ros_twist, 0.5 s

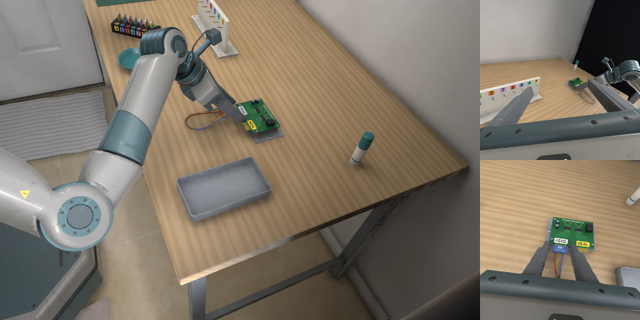R 745 -137 34, 63 5 -78, 8 -100 0, 48. L 632 198 205, 70 -67 -25, -56 -73 39, 128. Camera 489 -735 621, 28 58 -77, 94 -33 9

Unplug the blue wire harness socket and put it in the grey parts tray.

right_twist: {linear: {x: -0.005, y: -0.001, z: 0.000}, angular: {x: 0.00, y: 0.00, z: 0.02}}
right_gripper: {position: 0.000}
left_twist: {linear: {x: 0.000, y: 0.000, z: 0.000}, angular: {x: 0.00, y: 0.00, z: 0.00}}
left_gripper: {position: 0.128}
